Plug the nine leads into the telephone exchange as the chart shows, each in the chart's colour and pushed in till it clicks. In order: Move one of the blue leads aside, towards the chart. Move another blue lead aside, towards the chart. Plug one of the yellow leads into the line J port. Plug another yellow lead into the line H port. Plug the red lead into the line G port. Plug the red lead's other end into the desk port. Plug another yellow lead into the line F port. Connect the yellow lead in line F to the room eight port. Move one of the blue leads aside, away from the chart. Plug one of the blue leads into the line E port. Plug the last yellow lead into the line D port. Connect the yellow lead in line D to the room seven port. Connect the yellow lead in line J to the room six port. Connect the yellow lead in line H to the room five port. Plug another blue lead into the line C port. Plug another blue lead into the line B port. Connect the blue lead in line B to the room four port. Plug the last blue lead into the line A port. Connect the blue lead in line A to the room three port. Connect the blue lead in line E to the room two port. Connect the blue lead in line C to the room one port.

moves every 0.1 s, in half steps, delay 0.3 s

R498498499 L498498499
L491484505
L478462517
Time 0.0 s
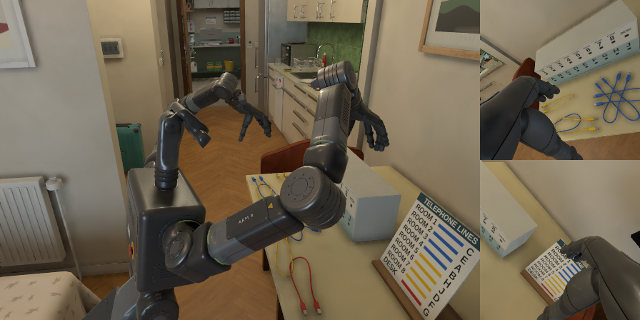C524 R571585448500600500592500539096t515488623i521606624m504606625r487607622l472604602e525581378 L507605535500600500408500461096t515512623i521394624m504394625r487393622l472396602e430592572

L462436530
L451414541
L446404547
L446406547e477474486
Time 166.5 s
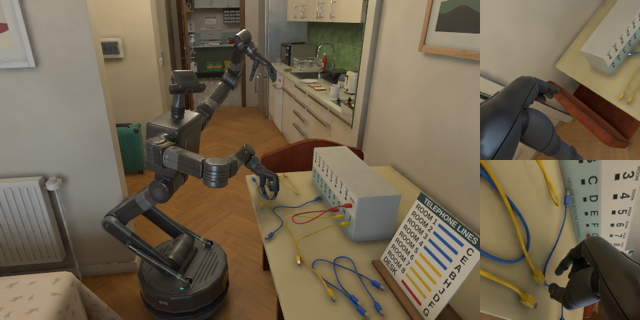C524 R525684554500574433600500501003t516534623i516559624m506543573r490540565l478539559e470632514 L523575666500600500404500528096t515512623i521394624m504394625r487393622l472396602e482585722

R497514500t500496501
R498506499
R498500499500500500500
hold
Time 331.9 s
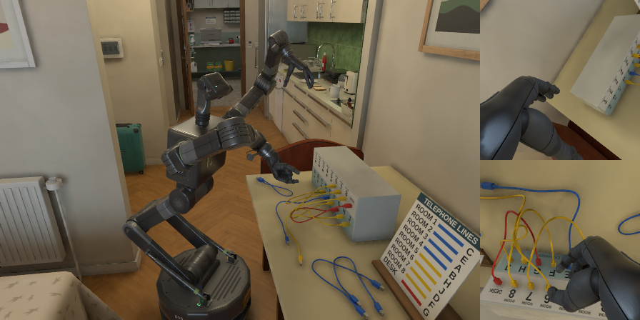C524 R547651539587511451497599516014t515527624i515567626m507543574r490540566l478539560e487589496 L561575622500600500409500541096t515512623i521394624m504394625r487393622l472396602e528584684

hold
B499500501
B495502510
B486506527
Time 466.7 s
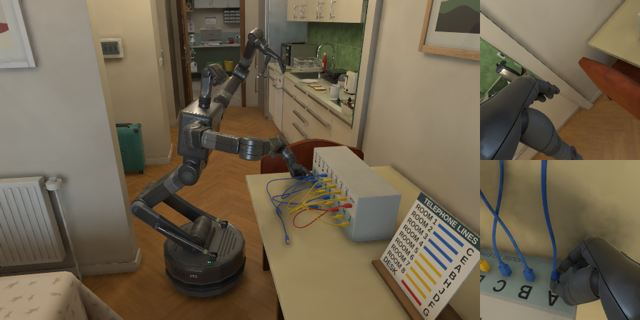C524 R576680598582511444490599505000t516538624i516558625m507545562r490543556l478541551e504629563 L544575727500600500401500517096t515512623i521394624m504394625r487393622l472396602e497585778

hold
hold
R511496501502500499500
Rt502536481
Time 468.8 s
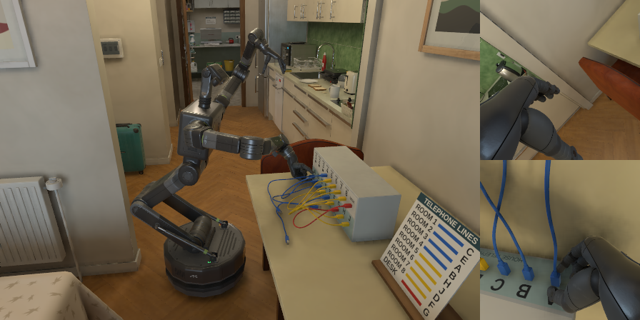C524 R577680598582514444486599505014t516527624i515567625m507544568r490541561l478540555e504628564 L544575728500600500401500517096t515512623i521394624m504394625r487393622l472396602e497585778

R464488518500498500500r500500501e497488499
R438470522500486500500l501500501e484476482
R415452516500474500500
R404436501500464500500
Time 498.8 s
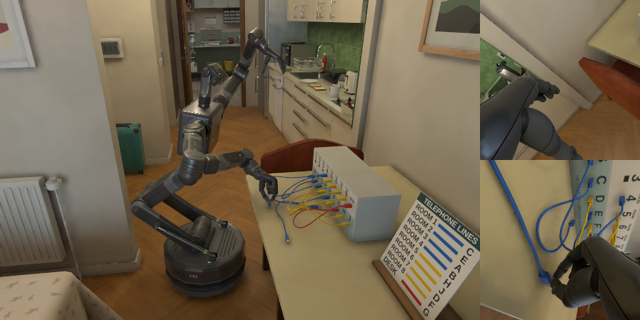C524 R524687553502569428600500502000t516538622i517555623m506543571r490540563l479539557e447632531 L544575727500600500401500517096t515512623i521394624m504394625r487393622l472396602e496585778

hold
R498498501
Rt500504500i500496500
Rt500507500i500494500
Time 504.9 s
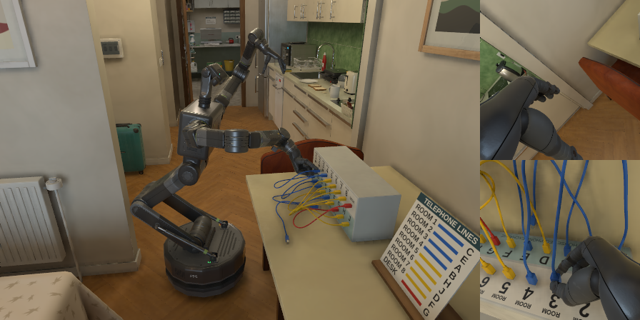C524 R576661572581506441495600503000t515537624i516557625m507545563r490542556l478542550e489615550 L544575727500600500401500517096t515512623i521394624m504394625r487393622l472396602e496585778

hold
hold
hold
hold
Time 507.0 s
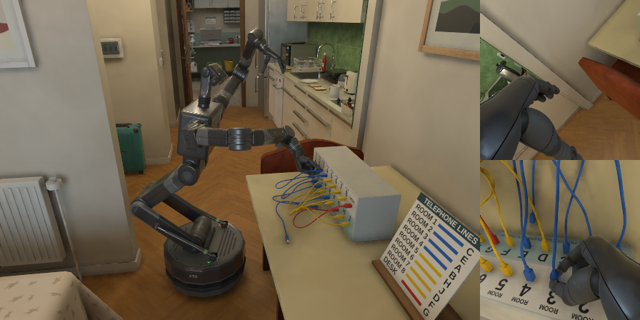C524 R579660573579510439489599502000t517538624i516558625m507545563r490543556l478542550e493614554 L543575727500600500401500517096t515512623i521394624m504394625r487393622l472396602e497585778

hold
hold
hold
R502496499t502533482i507464479
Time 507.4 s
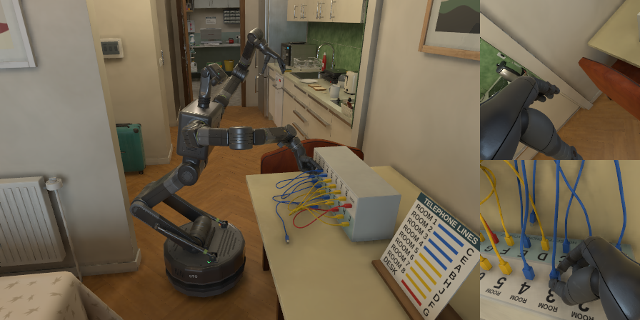C524 R581660573578512439486599502000t518539623i517558626m507545563r490543556l478542550e494614555 L543575727500600500401500517096t515512623i521394624m504394625r487393622l472396602e497585778

R494498500t501525489i505472487
R494498500t500509497i501490497
R496496501500500500500t501500500i501501500
R496496501t501500500i501502500
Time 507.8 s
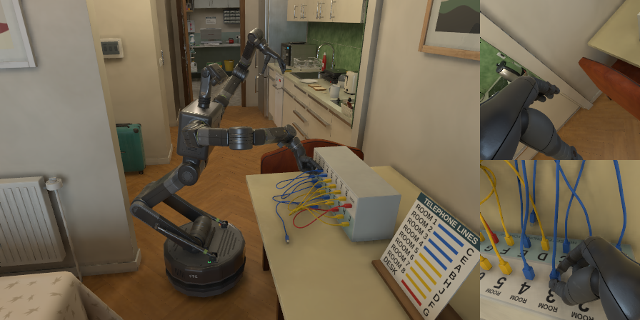C524 R580660573579512440487599502000t518538624i516558626m507545563r490543556l478542550e494614554 L544575727500600500401500516096t515512623i521394624m504394625r487393622l472396602e497585778

Rt501499500i500502500
Rt501498499i500501499
Rt500494499i499504499m500500502r500499501l500499501
Rt498491500i499506500r500499502l501497503
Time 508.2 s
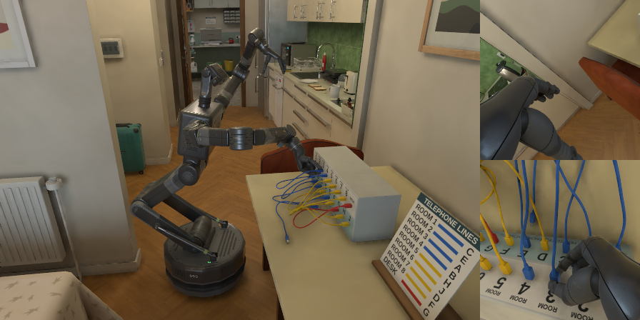C524 R580660573579512440487599502002t518536624i517561626m507545563r490543556l478542550e493614554 L544575727500600500401500516096t515512623i521394624m504394625r487393622l472396602e497585778

Ri499505500m500499507r500498506l500499504
Rt498496501m500497506r500499504l501498504
Rm499499507r500497504l501499505
Rt499500500i500499500m499500505r500498503
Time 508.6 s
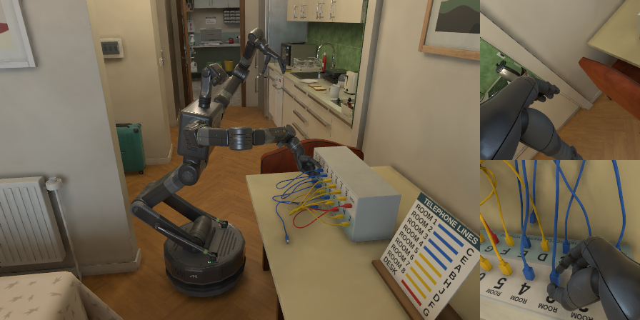C524 R580660573579512440487599502011t517529624i516566625m507545564r490542558l478540552e493614554 L544575727500600500401500517096t515512623i521394624m504394625r487393622l472396602e496585778

R496498501t499500500r500499503l500501503
R486496509l500500502
R469494516500498500500m500500501
R444488522500494500500r500501501
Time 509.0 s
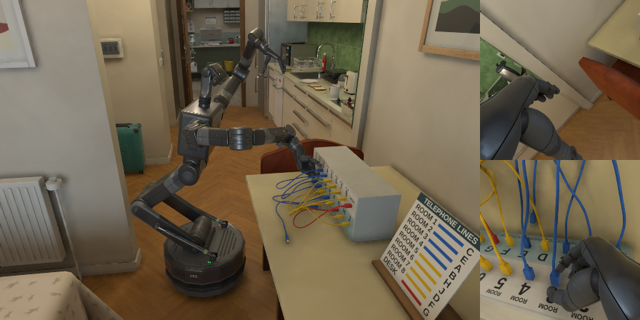C524 R580660573579512440487599502013t516527624i515567625m506543572r490539563l479539558e493614554 L544575727500600500401500517096t515512623i521394624m504394625r487393622l472396602e496585778

R421480523500488500500r500501501e459482471
R409476510500478500500r500501501
R401474493500470500500
R401472485500466500500r500500501
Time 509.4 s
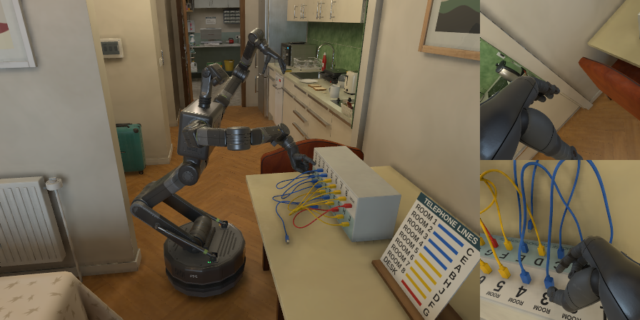C524 R571659577581512442486599501013t515527624i515567625m506543574r490540565l479539559e491613552 L544576727500600500401500517096t515512623i521394624m504394625r487393622l472396602e496585778

R403472485500466500500
R420476486500472500500
R440482490500480500500
R467490496500488500500
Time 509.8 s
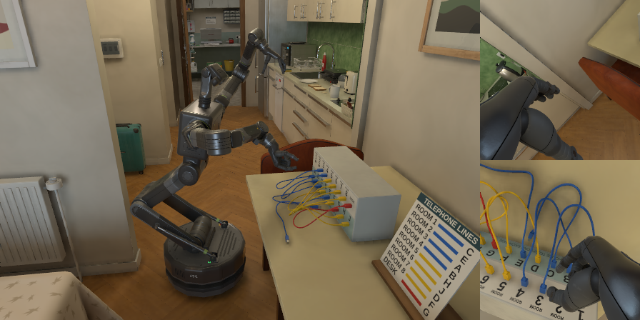C524 R549653577593512464487599498013t515527624i515567625m506543574r490540566l479539559e465614537 L544575727500600500401500517096t515512623i521394624m504394625r487393622l472396602e497585778

hold
hold
hold
hold
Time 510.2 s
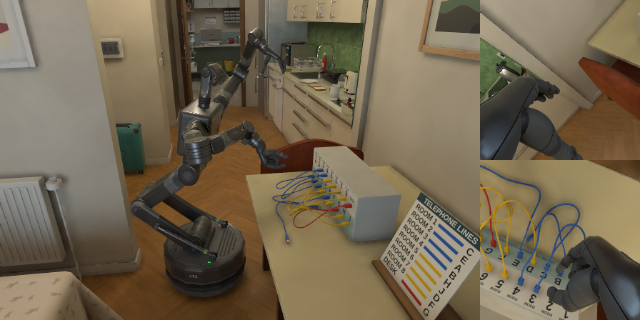C524 R541650576596512474487599497013t515527624i515567625m506543574r490540566l479539559e452618533 L544575727500600500401500517096t515512623i521394624m504394625r487393622l472396602e497585778

hold
B500500495
R498498501 B500500482
B500501464
B500501449
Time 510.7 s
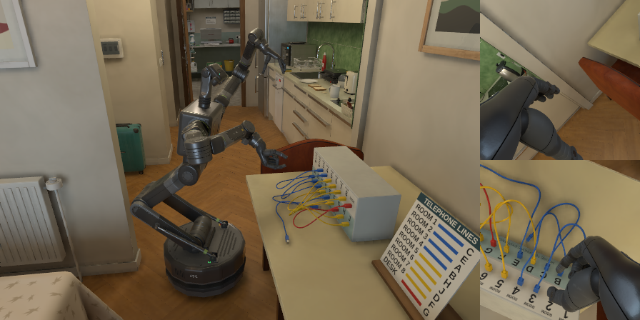C524 R541650576596512474487599497013t515527624i515567625m506543574r490540566l479539559e452618533 L544575727500600500401500517096t515512623i521394624m504394625r487393622l472396602e497585778

B501501441
B501501441
B500502449
B500501464
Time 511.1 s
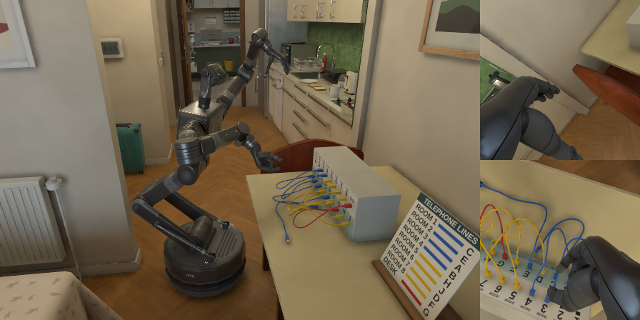C524 R532650566593512465487599498013t515527624i515567625m506543574r490540566l479539559e440618532 L549575717500600500403500526096t515512623i521394624m504394625r487393622l472396602e507585772

B500500483
hold
hold
hold
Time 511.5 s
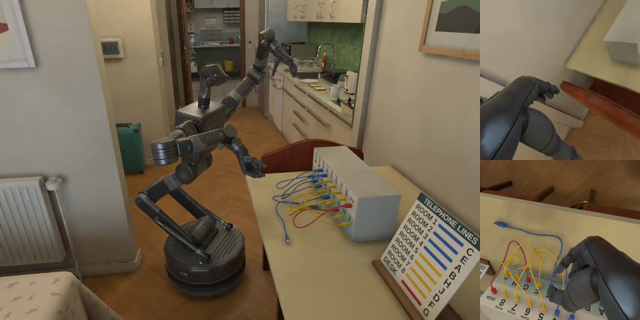C524 R514650552586512451487599500013t515527624i515567625m506543574r490540566l479539559e418618533 L555575698500600500409500541096t515512623i521394624m504394625r487393622l472396602e522585759

hold
hold
R504502488508510495500
R511506476520520490500
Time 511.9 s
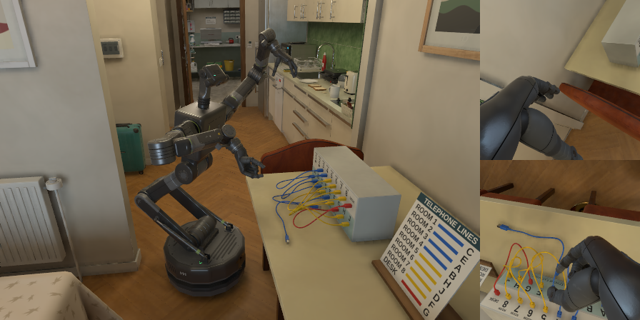C524 R514650552586512450487599500013t515527624i515567625m506543574r490540566l479539559e418618533 L555575698500600500409500541096t515512623i521394624m504394625r487393622l472396602e522585759

R515506464529530486500
R519506455536536482500
R521506451539540480500
R521502451538540478500
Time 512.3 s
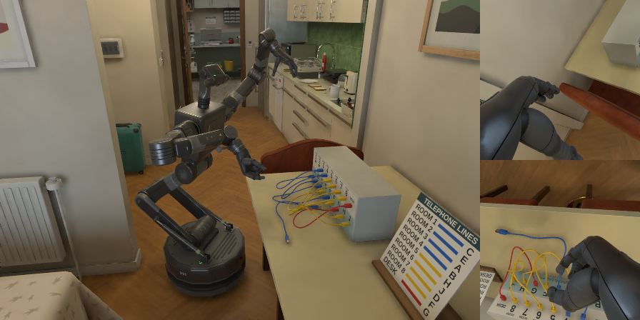C524 R516651549581513443492599511013t515527624i515567625m506543574r490540566l479539559e418618533 L555575698500600500409500541096t515512623i521394624m504394625r487393622l472396602e522585759

R521500451538540478500
R521498451539540480500
R521500451539540480500
R520498452539538480500
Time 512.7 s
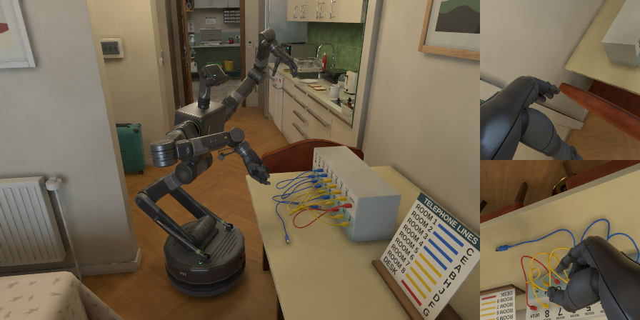C524 R521653536562522424517590541013t515527624i515567625m506543574r490540566l479539559e420620533 L555575698500600500409500541096t515512623i521394624m504394625r487393622l472396602e522585759

R519500451539540480500e509496499
R520502452538540478500e510494501
R520504452538540478500
R517508452538540481500
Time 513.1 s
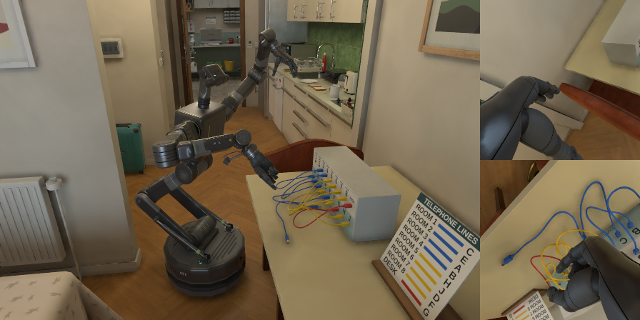C524 R524654526544537418540573555013t515527624i515567625m506543574r490540566l479539559e421620532 L555575698500600500409500541096t515512623i521394624m504394625r487393622l472396602e522585759

R517512452538540481500
R517516452538540481500
R517520452539540480500
R516526450538542481500
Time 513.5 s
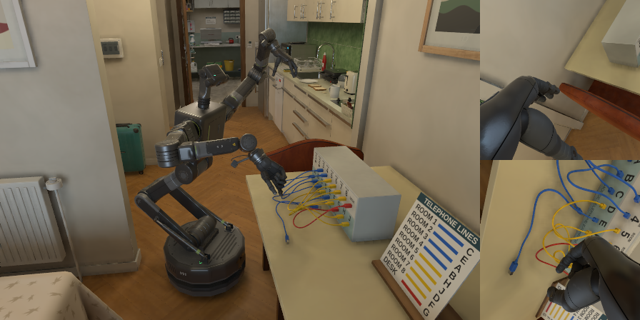C524 R528657515526555421567549556013t515527624i515567625m506543574r490540566l479539559e424620532 L555575698500600500409500541096t515512623i521394624m504394625r487393622l472396602e522585759

R516530450538542481500
R514534451538542481500
R513538454536540482500
R513536457533538484500
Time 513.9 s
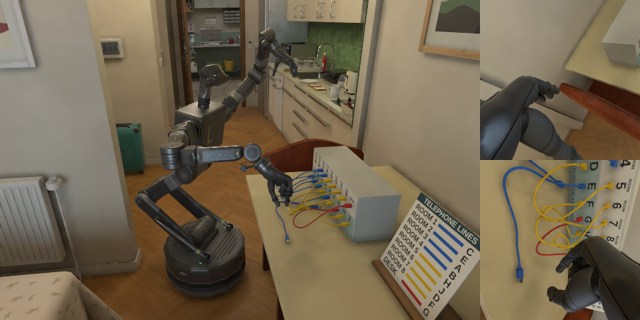C524 R531663505512574434588523542013t515527624i515567625m506543574r490540566l479539559e428622532 L555575698500600500409500541096t515512623i521394624m504394625r487393622l472396602e522585759

R509528466526528488500
R505518478516520492500e511502503
R501508490507510496500
hold
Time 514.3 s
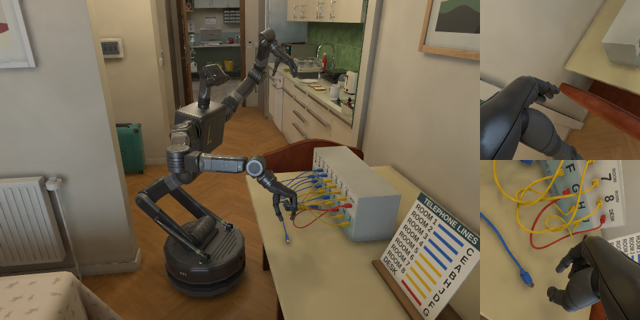C524 R534672495505588454598504518013t515527624i515567625m506543574r490540566l479539559e433626532 L555575698500600500409500541096t515512623i521394624m504394625r487393622l472396602e522585760

hold
hold
hold
hold
R499496503
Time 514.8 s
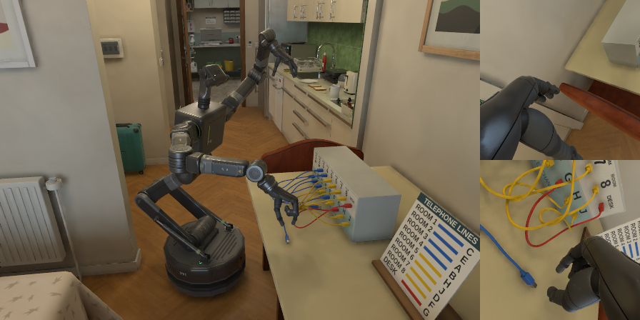C524 R535674493505591458599500512013t515527624i515567625m506543574r490540566l479539559e435626533 L555575698500600500409500541096t515512623i521394624m504394625r487393622l472396602e522585759

hold
hold
R499498503
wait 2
R498510504490504499500t500501500
R497522507477508498500t500508498i500493498m500501499r500500499l500501499
R498532508470510498500t500502500i500498500m500501501r499500500l500501500
R500538507466512498500t500505499i500495499m500501500
